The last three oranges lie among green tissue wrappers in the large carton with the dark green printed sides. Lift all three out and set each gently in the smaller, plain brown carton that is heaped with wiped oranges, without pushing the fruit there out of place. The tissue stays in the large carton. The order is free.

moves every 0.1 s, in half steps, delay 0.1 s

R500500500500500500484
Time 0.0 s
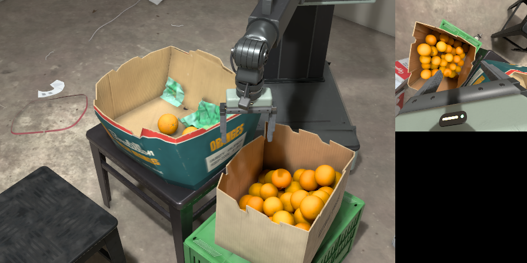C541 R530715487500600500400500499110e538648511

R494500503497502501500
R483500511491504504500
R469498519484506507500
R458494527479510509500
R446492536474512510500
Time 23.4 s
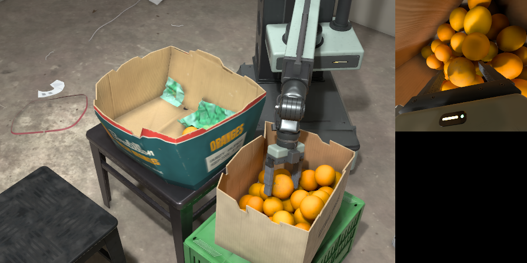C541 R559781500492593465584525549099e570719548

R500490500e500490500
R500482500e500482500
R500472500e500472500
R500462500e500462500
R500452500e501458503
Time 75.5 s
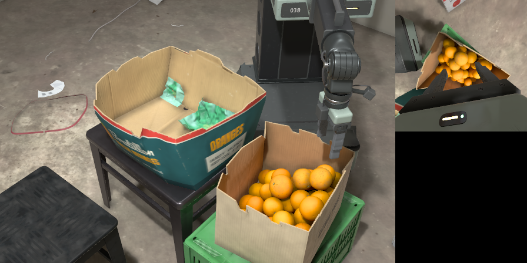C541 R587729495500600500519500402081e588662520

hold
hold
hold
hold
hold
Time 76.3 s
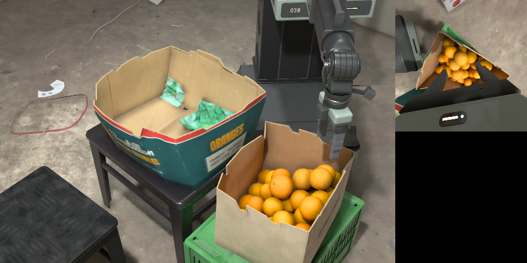C541 R587730495500600500519500402081e588663520

done
